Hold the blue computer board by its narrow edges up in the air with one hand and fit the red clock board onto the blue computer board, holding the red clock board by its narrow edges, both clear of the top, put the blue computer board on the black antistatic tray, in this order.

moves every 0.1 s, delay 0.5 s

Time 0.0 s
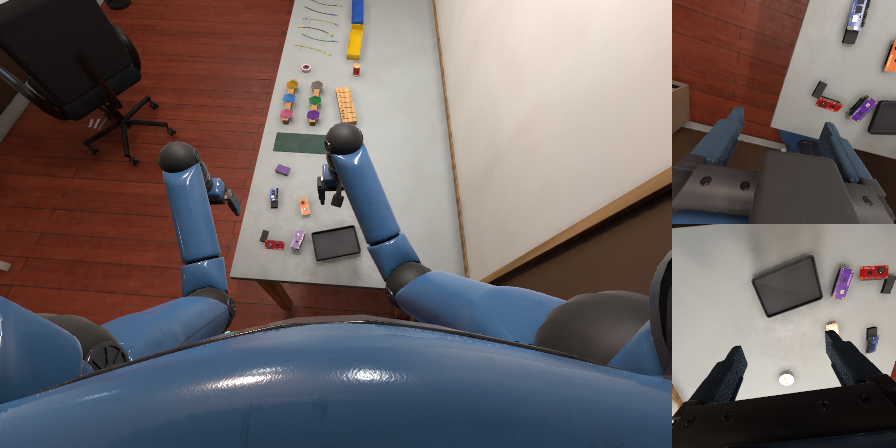C564 R508674354500600500400500496094e541640286 L422681348500600500600500504094e442645274

hold
R500502500 L500502500
R500508500e500508500 L500508500e500508500
R500515499e500517500 L500515499e500517500
R500521499e500522500 L500521499e500522500
R500525500e500522499 L500525500e500522499
R500526500e501522499 L500527500e500521499
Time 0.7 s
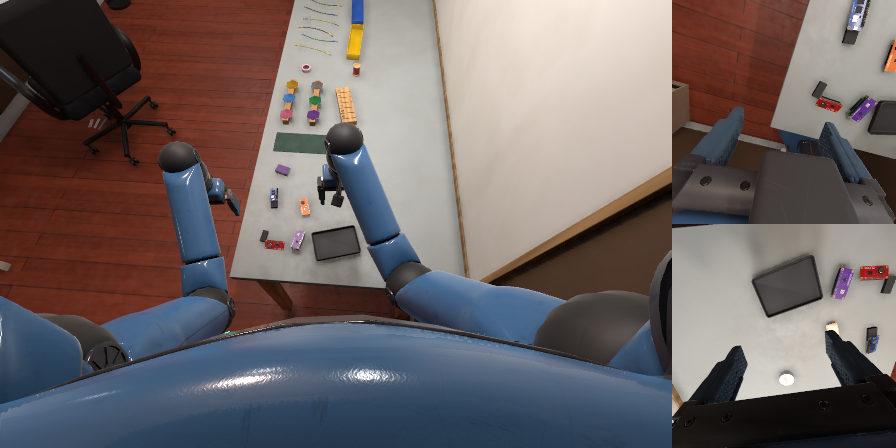C564 R508674354500600500400500496094e541640286 L422681348500600500600500504094e442645274

R500522500e500521500 L500522500e500521500
R500520500e500521500 L500520500e500521500
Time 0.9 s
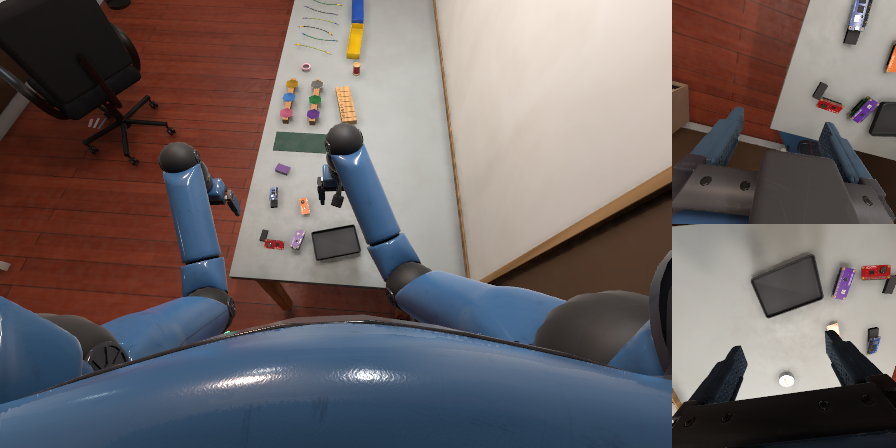C564 R508674354500600500400500496094e541639286 L422682348500600500600500504094e442643274

R500520500e500521500 L500520500e500521500
R500521500e500521500 L500520500e500521500
